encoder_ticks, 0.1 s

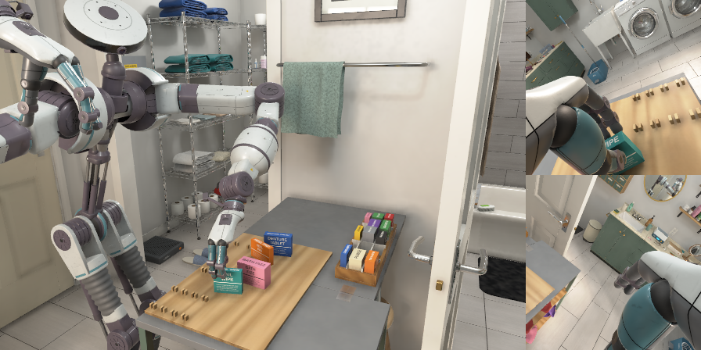R joints 3 77 65 119 90 -107 19, 405 -563 1390, 0 0 -100, 100 0 0, 119, tips 21 -14 152, 30 130 154, 6 130 155. L joints 106 20 -120 111 51 -20 36, 515 -185 902, 2 -13 -99, -18 98 -13, 23, tips 22 -36 153, 34 -80 155, 9 -79 155. Torso joints 525. Base. Camera 952 -1081 1490, -31 90 -29, 95 32 -1
2086,2929,2790,3405,3074,834,2261,119,21,-14,152,30,130,154,6,130,155,3260,2280,680,3308,2633,1821,2455,23,22,-36,153,34,-80,155,9,-79,155,525,0,0,2048

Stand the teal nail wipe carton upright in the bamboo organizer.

2086,2929,2790,3405,3074,834,2261,119,21,-14,152,30,130,154,6,130,155,3260,2280,680,3308,2633,1821,2455,15,22,-40,153,34,-75,155,9,-74,155,525,0,0,2048
